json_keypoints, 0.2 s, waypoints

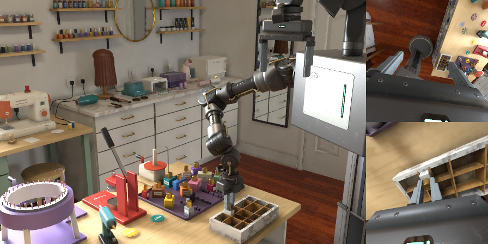R 297 -321 86, 0 0 -100, -95 -31 0, 17. L 400 149 724, 0 0 -100, 45 -89 0, 110. Base. Camera 981 989 881, -33 -90 -28, -94 35 -1
{"right": {"points": [297.3, -320.8, 206.1, 314.6, -315.7, 86.0, 279.7, -326.9, 86.1]}, "left": {"points": [400.6, 149.1, 844.1, 429.8, 91.4, 724.0, 370.9, 207.3, 724.3]}, "base": [0.0, 0.0, 0.000]}

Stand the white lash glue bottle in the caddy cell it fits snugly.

{"right": {"points": [297.2, -320.9, 197.1, 306.8, -318.2, 77.1, 287.6, -324.4, 77.1]}, "left": {"points": [400.5, 149.0, 844.1, 429.7, 91.4, 723.9, 370.8, 207.2, 724.3]}, "base": [0.1, 0.0, 0.000]}
